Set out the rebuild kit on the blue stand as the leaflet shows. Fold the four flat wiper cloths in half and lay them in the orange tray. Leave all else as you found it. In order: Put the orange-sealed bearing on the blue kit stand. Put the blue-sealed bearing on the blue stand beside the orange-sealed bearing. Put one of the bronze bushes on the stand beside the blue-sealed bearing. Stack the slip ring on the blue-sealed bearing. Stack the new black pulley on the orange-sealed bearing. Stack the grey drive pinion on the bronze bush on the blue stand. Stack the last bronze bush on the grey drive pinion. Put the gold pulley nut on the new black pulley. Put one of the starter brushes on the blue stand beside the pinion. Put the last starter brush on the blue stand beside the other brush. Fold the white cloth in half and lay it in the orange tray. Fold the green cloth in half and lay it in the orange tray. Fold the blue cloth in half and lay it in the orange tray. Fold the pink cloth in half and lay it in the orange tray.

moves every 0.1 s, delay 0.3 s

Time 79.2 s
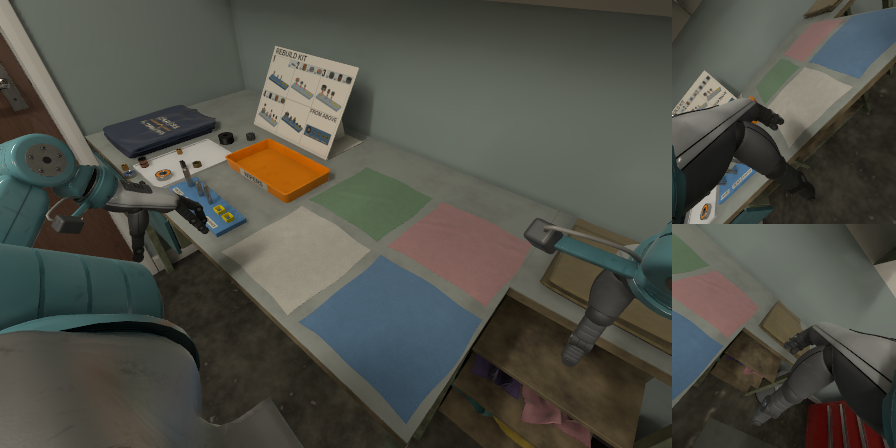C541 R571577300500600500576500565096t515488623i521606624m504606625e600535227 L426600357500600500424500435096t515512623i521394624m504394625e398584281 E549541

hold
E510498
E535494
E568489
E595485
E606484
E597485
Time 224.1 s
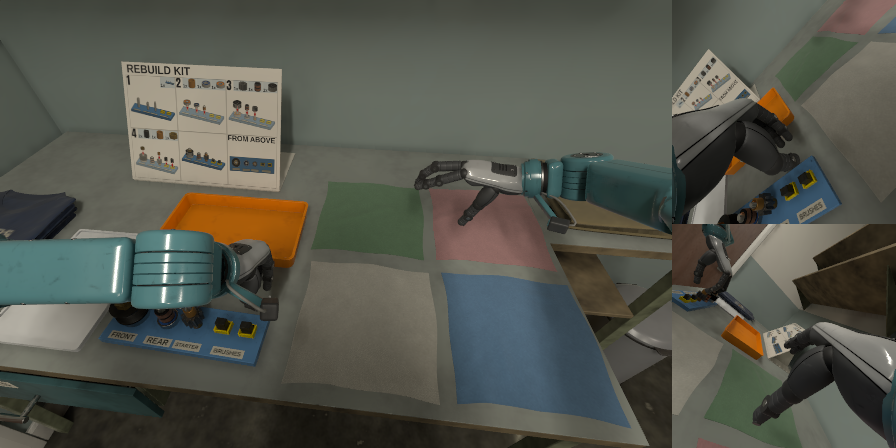C544 R552600368446582520423443528096t515488623i521606624m504606625e588549291 L470608322500600500486500401021t515471624i521435625m504435625e393562292 E507545

hold
R500500499499501500500t500502501i500498501m500497500 L501500500t500503500i500498500m501497500
R500501498499502500500t500508501i500492501m500492500 Lt500509500i500492500m501492500
R500501496497504500500t500511501i500489501m500488500 L503501501t500511500i500489500m500489500
R499502494496507500500t500512500i500487500m500488500e521484492 L505501502
R497502492495509500500t500512500i500489500m500488500 L507501503
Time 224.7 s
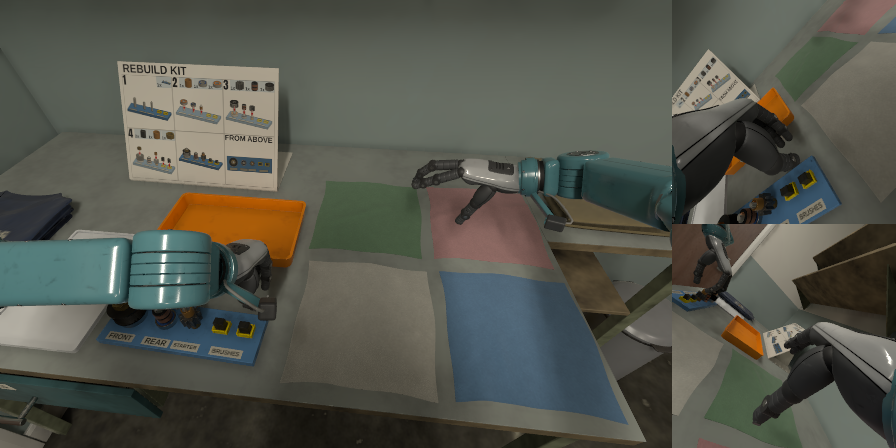C545 R551600368446582519423443528096t515488623i521605624m504606625e588549291 L470608322500600500486500401022t515472624i521434625m504434625e393562292 E507545

R497501490494511501500t500512500i500489500m500488500 L507502503
R497502488493512501500t500514500i500488500m500488500 L508502503
R497503488492512500500t500502500i500499500m500499500 L508502503
R497503488492511500500t500511499i500494499m500497499 L508501503
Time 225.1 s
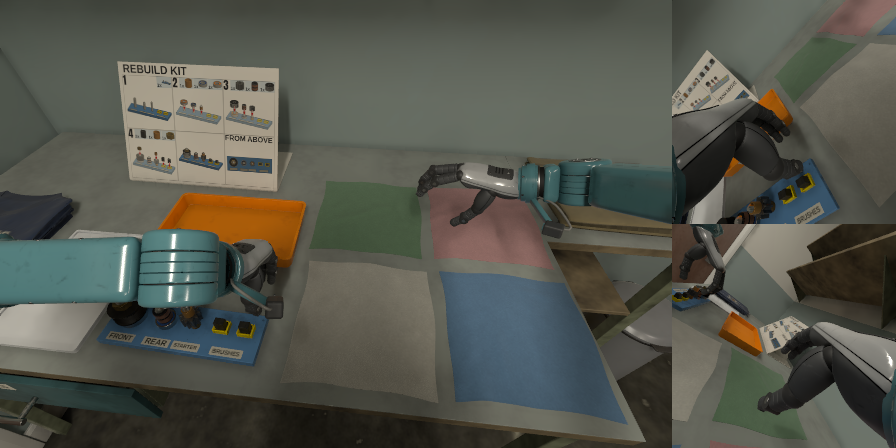C545 R551601367447583520426444536077t515501624i521591625m504593625e596542288 L471608323500600500486500401042t515482624i521424625m504424625e395562293 E507545

R497503488492511500500t500501500i500498500m500497500 L508502503
R497502488492511499500t500504500i500495500m500495500 L508502503
R497503488492511499500m500496500 L508502503
R496503488492511499500t501512498i500492499 L508501503
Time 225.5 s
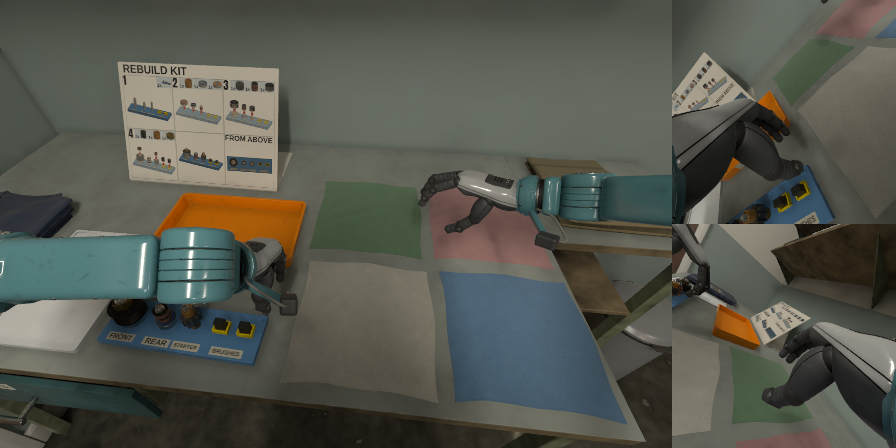C545 R549602361451585519435449556055t515513624i521582625m504583625e603536283 L475609324500600500486500401044t515482624i521423625m504423625e398564295 E507545

R496503488492511498500t500501500i500499500m500498500 L508502503
R496503488492511498500t500508499i500495499m500496499 L508502503
R496503487492511498500t499495501i500503500m500499500 L508502503
R497504487491511497500 L509502503500499500500
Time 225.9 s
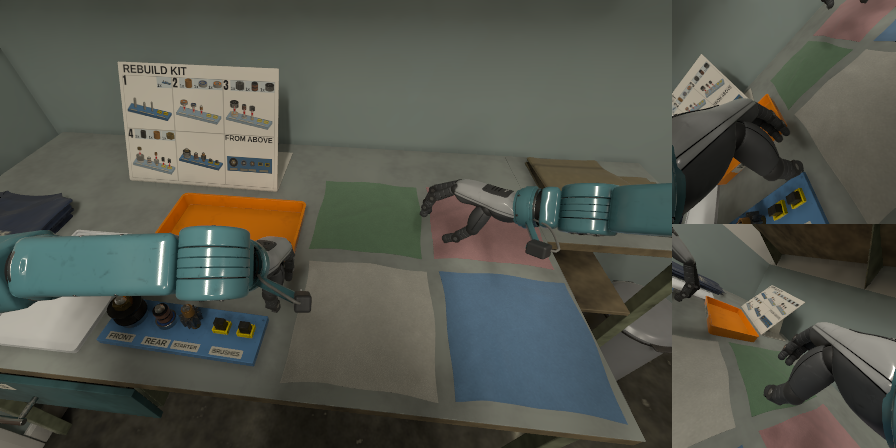C545 R548604356455587517445457572043t515519624i521576625m504578625e609532279 L478610325500600500487500401044t515482624i521423625m504423625e401565297 E507545

R496504486491510497500 L508503503
R495503486492510497500 L507504502
R495504485492511496500 L506505503
R496504485492511495500 L507505503
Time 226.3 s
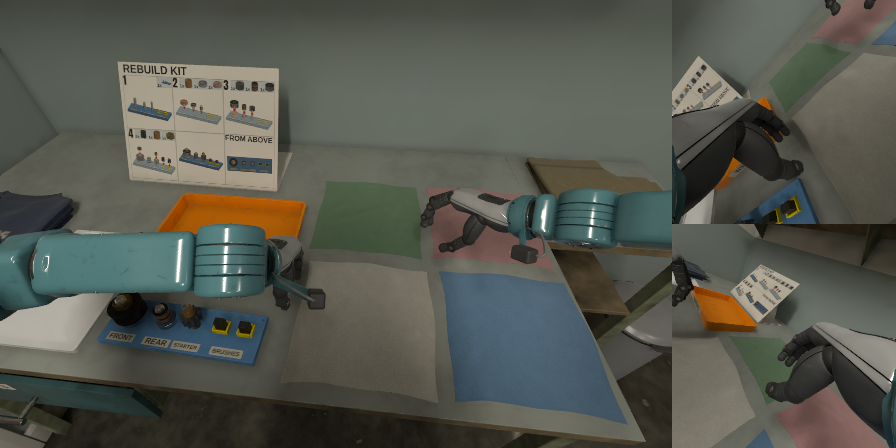C545 R547605351459590514456467583039t515521624i521574625m504575625e612531275 L481610327500600500487500401044t515482624i521423625m504423625e405566299 E507545

R496504485492511495500 L506506502
R495504485493510495500 L505507502
R494505484494510494500 L504508501
R494505483494510493500 L503508501
